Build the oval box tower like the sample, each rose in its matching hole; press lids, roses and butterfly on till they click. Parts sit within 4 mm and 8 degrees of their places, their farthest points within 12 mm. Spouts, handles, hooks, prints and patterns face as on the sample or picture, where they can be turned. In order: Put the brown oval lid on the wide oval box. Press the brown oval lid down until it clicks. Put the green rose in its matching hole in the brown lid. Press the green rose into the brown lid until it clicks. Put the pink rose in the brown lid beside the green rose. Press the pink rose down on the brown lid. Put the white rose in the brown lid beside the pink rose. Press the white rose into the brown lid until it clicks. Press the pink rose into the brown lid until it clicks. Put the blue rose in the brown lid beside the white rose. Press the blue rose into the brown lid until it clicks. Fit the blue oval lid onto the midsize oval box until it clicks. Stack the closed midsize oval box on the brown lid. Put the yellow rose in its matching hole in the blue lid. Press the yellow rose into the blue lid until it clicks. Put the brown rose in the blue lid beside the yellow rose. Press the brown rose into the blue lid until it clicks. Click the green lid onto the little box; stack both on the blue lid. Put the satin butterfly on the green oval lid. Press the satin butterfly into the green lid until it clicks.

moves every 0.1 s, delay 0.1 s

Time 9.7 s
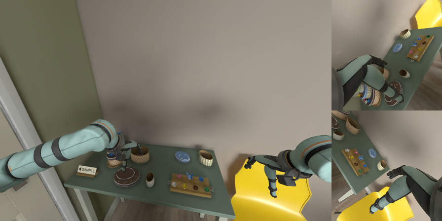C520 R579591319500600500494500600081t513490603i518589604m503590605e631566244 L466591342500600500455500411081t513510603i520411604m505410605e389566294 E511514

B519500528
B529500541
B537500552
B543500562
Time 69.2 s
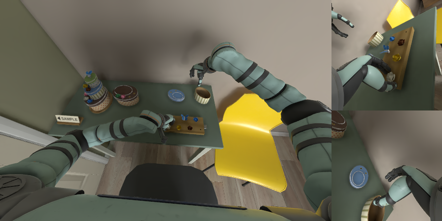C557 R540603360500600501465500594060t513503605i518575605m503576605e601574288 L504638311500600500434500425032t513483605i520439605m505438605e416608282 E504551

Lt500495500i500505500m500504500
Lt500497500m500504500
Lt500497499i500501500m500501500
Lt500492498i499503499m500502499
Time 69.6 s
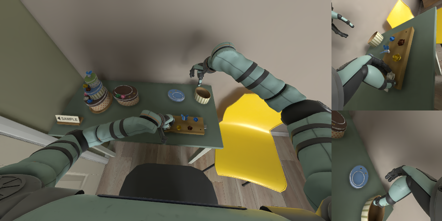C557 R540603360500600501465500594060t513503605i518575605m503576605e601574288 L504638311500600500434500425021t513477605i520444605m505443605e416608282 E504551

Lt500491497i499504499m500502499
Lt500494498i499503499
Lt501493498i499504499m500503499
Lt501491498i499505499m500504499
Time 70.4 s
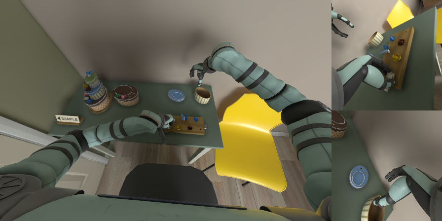C557 R540603360500600501465500594060t513503605i518575605m503576605e601574288 L504638311500600500434500425017t513475604i520445605m505444605e416608282 E504551

L499484500
L496484502
L491487505500499500500
L482489512500497500500
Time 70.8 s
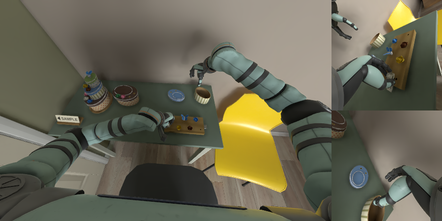C557 R540603360500600501465500594060t513503605i518575605m503576605e601574288 L503633312500600500434500425017t513475604i521446605m505445604e416606284 E504551

L472490519500495501500
L464490525500493500500
L460489529500492500500t501488497m500505499
L458489530500492500500t501487496i498507498
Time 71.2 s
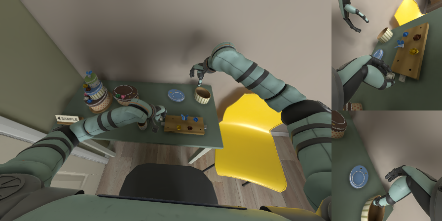C557 R540603360500600501465500594060t513503605i518575605m503576605e601574288 L492629320500600500439500421017t513475604i521446605m505445604e407601284 E504551

L458489529501492500500t501485495i498508498m500506498
L458489530501492501500
L458489530500492501500t501487496i499508498
L458489530500492500500t501488497i499507498m500505498
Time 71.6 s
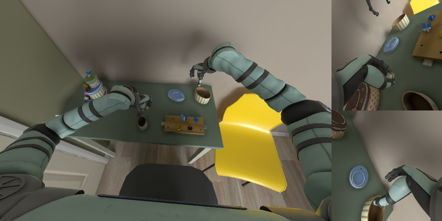C557 R540603360500600501465500594060t513503605i518575605m503576605e601574288 L474625334500600500449500414016t513474604i520446605m505445605e396593282 E504551

L459489529501492500500t501489497
L462490527501491501500i499506498
L466492523500492501500t501490497m500504498
L475495517500495500500t501491498i499505499m500503499
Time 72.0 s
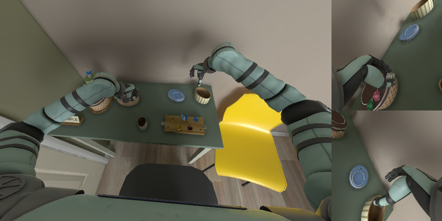C557 R540603360500600501465500594060t513503605i518575605m503576605e601574288 L456621347500600500460500408017t513475604i520446605m505445605e389585280 E504551

L484498512
L492499506m500504499
hold
Lt501492498m500503499
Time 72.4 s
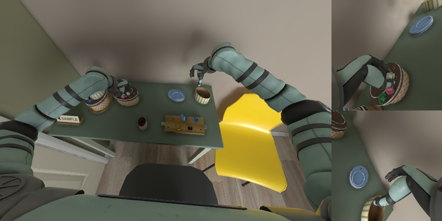C557 R540603360500600501465500594060t513503605i518575605m503576605e601574288 L448620354500600500465500406017t513475604i520445605m505445605e387583279 E504551

L501498498t500493498i500504499
Lt500494499i500503499m500502500
Lt500495499
hold
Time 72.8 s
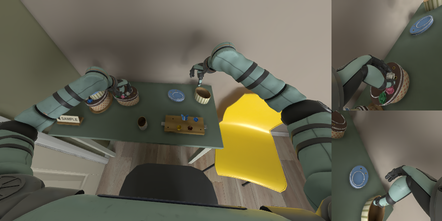C557 R540603360500600501465500594060t513503605i518575605m503576605e601574288 L448620353500600500465500406018t513475605i520445605m505444605e387583279 E504551

Lt500496499m500502499
Lt500497499i499502499m500501499
hold
Lt501496499
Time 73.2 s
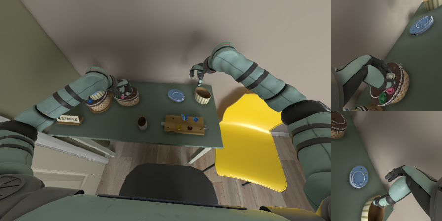C557 R540603360500600501465500594060t513503605i518575605m503576605e601574288 L448620353500600500465500406019t513476605i520445605m505444605e387583279 E504551

Lt501492498i499504499m500503499
Lt501488496i499507498m500505498
L501498499t502484495i499508498m499507498
Li499509498
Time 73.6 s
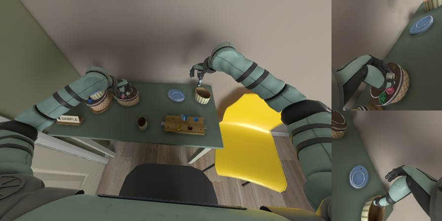C557 R540603360500600501465500594060t513503605i518575605m503576605e601574288 L448620353500600500465500406017t513475604i520445605m505445604e387583279 E504551

hold
Lt501485495
Lt501486496i499508498
L501500501t500489497i499507498m501504498
L502503504t500490497i499506498
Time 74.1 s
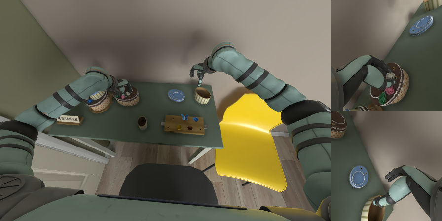C557 R540603360500600501465500594060t513503605i518575605m503576605e601574288 L448620353500600500465500406017t513475604i520446605m504445605e387583279 E504551

L503505505t500491498i499505499m500503499
L502506503t500492498m500503499
L501505500
L500502498t501493498i499505498
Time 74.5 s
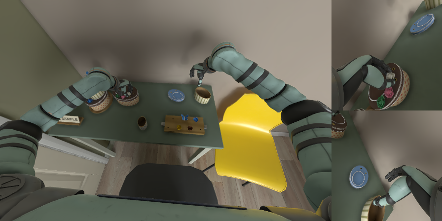C557 R540603360500600501465500594060t513503605i518575605m503576605e601574288 L449622355500600500464500407017t513475604i520446605m505445605e389585280 E504551

Lt501494498i499504498m500502499
Lt501494499
Lt501492498
L500500499t501487496i499507498m500505498
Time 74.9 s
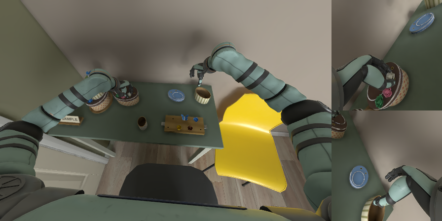C557 R540603360500600501465500594060t513503605i518575605m503576605e601574288 L449623355500600500465500407018t513476604i520446605m505445604e389585280 E504551

L500504499t501484495i499508498m500506498
L500505499t501492498i500504499m500503499
Lt500501500i499500500m500500501
Lt500502500i500499500m500499500
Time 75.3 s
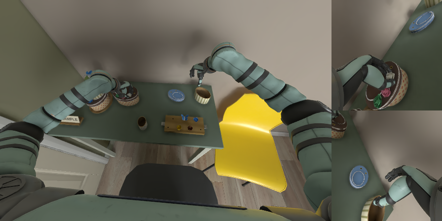C557 R540603360500600501465500594060t513503605i518575605m503576605e601574288 L449625355500600500465500407017t513475604i520446605m505445604e389586280 E504551

Lt500502500i500498500m500498500
Lt500502500i500498500m500497500
Lt500503500i500497500m500497500
Lt500505500i500496500m500496500
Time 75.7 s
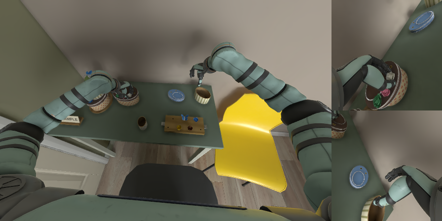C557 R540603360500600501465500594060t513503605i518575605m503576605e601574288 L449625355500600500465500407022t513478604i520443605m505443605e389586280 E504551

hold
hold
Lt500502500i500498500
L501495499
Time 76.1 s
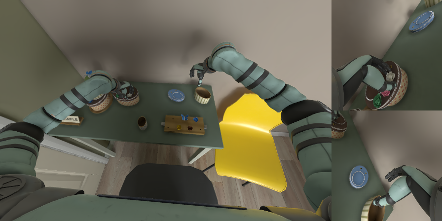C557 R540603360500600501465500594060t513503605i518575605m503576605e601574288 L449625355500600500465500407030t513482604i520440605m505439605e389586280 E504551

L501490499
L500485499
L500481500
L502483502
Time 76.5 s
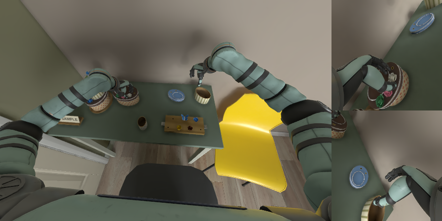C557 R540603360500600501465500594060t513503605i518575605m503576605e601574288 L449622355500600500465500406032t513483604i520438605m505439605e389584280 E504551

L504490507
L505497510
L504501511
L503503508
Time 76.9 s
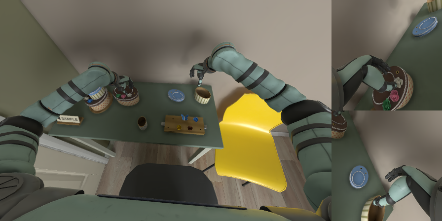C557 R540603360500600501465500594060t513503605i518575605m503576605e601574288 L450618358500600500465500407032t513483604i520438605m505439605e390583284 E504551

L502505502
L501506499
L500505499
L500504499
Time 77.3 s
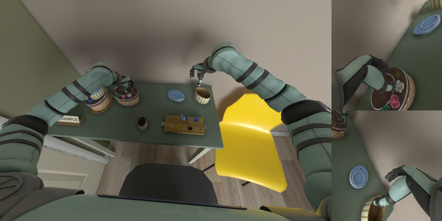C557 R540603360500600501465500594060t513503605i518575605m503576605e601574288 L451621361500600500464500407032t513483604i520438605m505439605e392584284 E504551

L500504499
L500506499
L500508499
L499509499
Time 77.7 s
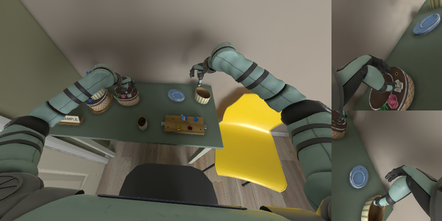C557 R540603361500600501465499594060t513503605i518575605m503576605e601574288 L451622361500600500465500406032t513483604i520438605m505439605e392585285 E504551

Lt500500501
hold
hold
hold
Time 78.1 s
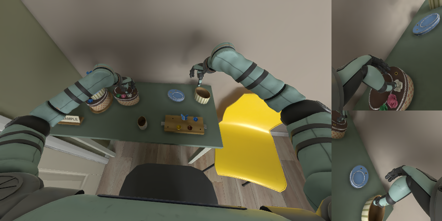C557 R540603361500600501465499594060t513503605i518575605m503576605e601574289 L451622362500600499465499407032t512483604i520438605m505439605e393585286 E504551

L498509500
L498508500
L498502500t500500501
L499497499
L499497499
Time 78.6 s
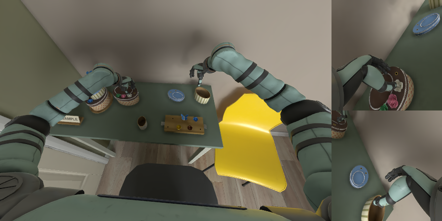C557 R540603361500600501465500594060t513503605i518575605m503576605e601574289 L450622362500600499465499406032t513483604i520438605m505439605e393584286 E504551

L499499499
L500501498
L500504498
L500506499
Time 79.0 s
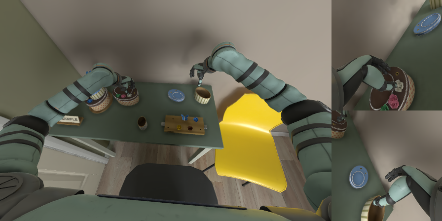C557 R540603360500600501465500594060t513503605i518575605m503576605e601574288 L450622361500600500465500406031t513483605i520438605m505439605e392584285 E504551

L499508499
L499511500e503510497
L499512500t500502500
L499513499
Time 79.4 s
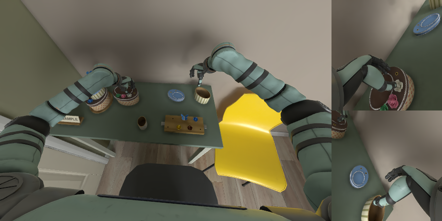C557 R540603361500600501465499594060t513503605i518575605m503576605e601574289 L450622362500600500464500407031t513483605i520438605m505439605e393585286 E504551

hold
hold
hold
L498502499t501502501
L498493499
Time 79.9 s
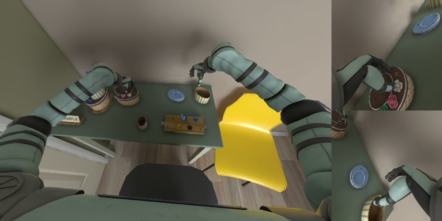C557 R540603361500600501465499594060t513503605i518575605m503576605e601574289 L450622362500600499464499407031t512482604i520438605m505439605e393585286 E504551

L496487499t501503501
L493484497t500501500
L487490494t500499500
L482498494
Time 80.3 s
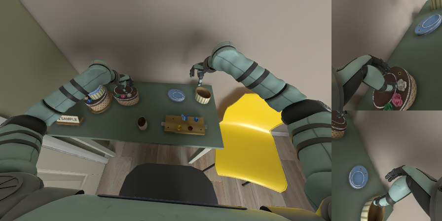C557 R540603360500600500465500594060t513503605i518575605m503576605e602573287 L449618360500600499465499406033t513484605i520438605m505439605e391583283 E504551

L485505496
L492509498
L498509500
L501508499
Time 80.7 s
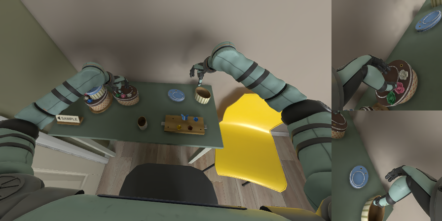C557 R540603360500600501465500594060t513503605i518575605m503576605e602574288 L443620360500600500465500407032t513483605i520438605m505439605e388583281 E504551

L501507498
L500510498
hold
hold
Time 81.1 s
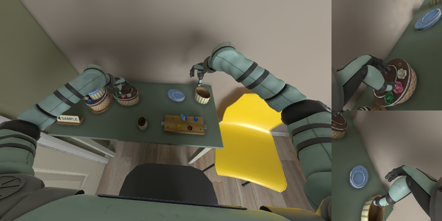C557 R540603361500600501465499594060t513503605i518575605m503576605e601574289 L442622360500600500465500407031t512482604i520438605m505439605e388584281 E504551

L499509501
hold
Lt501501501
L499509500
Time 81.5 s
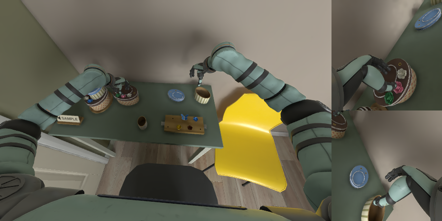C557 R540603361500600501465499594060t513503605i518575605m503576605e601574289 L442622360500600499464499407032t512483604i520438605m505439605e388584282 E504551

L498508500
L498502500
L499496499
hold
L500498498
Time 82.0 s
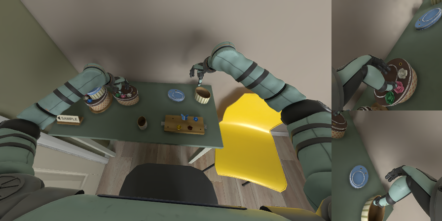C557 R540603360500600500465500594060t513503605i518575605m503576605e601574288 L442621360500600499464499407032t513484605i520438605m505439605e388583281 E504551

L501501498
L501503498
L500506499t499499499
L500508500
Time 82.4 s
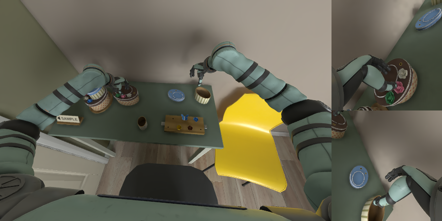C557 R540603360500600501465499594060t513503605i518575605m503576605e601574288 L442621360500600500465500407032t513483605i520438605m505439605e388583281 E504551

L500510500
L499511500
Lt501500501
L499511500
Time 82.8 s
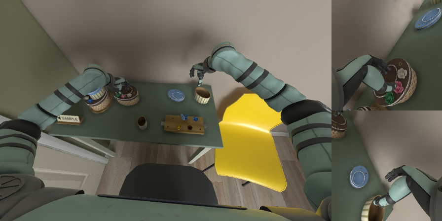C557 R540603361500600501465499594060t513503605i518575605m503576605e601574289 L442622361500600499465499407032t512483603i520438605m505439605e388584282 E504551

hold
L499511500
L499509500t501500502
L499501500
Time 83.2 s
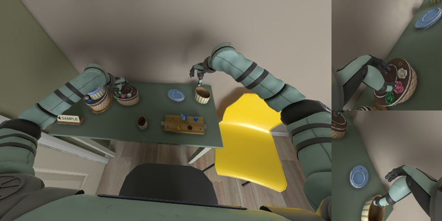C557 R540603361500600501465499594060t513503605i518575605m503576605e601574289 L442622361500600499465499406032t512483604i520438605m505439605e388584282 E504551

L500492499
L506485497
L515481493
L530486487501503500500t500500499
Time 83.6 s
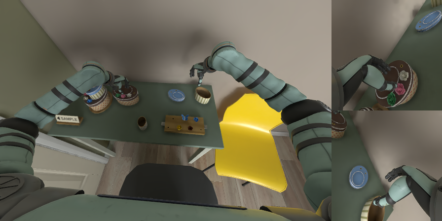C557 R540603360500600500465500594060t513503605i518575605m503576605e602573287 L444618359500600499465499406032t513483605i520438605m505439605e388582281 E504551

L542494482501505500500
L548500481500506500500
L549503482500506500500
L549504482500505500500
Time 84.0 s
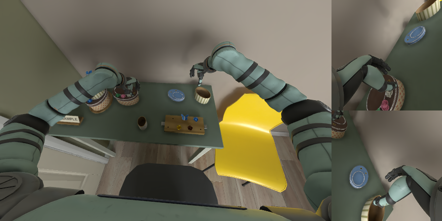C557 R540603360500600501465500594060t513503605i518575605m503576605e601574288 L462617352499600500458500409032t513483605i520438605m505439605e393584286 E504551

L550503480500505500500
L550502480500505499500e531515513
L550503480500505499500
L549504480500506500500
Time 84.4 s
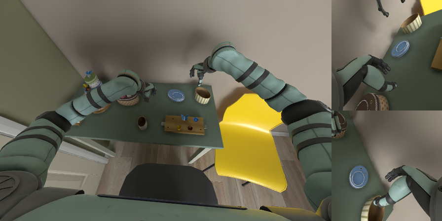C557 R540603360500600501465500594060t513503605i518575605m503576605e601574288 L484619344500600500451500413032t513483604i520438605m505439605e405589292 E504551

L549504481500506500500
L549503481500505499500
L549503480500505499500
L549504480500505500500
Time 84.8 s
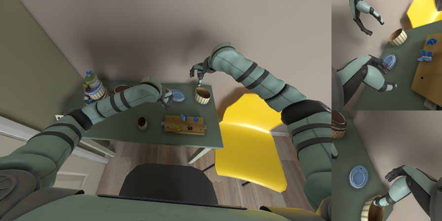C557 R540603360500600501465500594060t513503605i518575605m503576605e601574288 L506621335500600500444500417032t513483604i520438605m505439605e421594297 E504551

L549504480500506500500
L548504481500507499500
L548505481500507499500
L544510482500505500500
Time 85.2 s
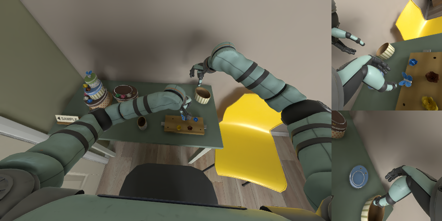C557 R540603360500600501465500594060t513503605i518575605m503576605e601574288 L527623327500600500437500423032t513483604i520438605m505439605e438596299 E504551

L539514484500503500500
L525516489500502499500
L512515494
L503509498
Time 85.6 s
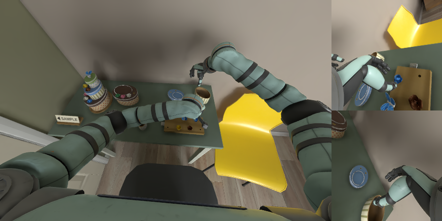C557 R540603360500600501465500594060t513503605i518575605m503576605e601574288 L542630321499600500433499426032t513483604i520438605m505439605e452598297 E504551

hold
hold
hold
hold
hold
